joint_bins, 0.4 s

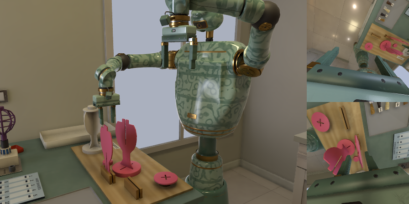R joints 92 26 -99 74 -117 98 -62, 539 -164 310, 0 0 -100, 98 -18 0, 42. L joints 131 32 -113 77 162 -119 81, 487 217 577, 1 0 -100, 0 -100 0, 110. Torso joints 504. Base. Camera 1096 782 628, -65 -73 -21, -75 66 0

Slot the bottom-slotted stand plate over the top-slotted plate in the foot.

107 123 126 117 123 107 133 97 128 128 128 128 128 128 128 255 128 128 128 128
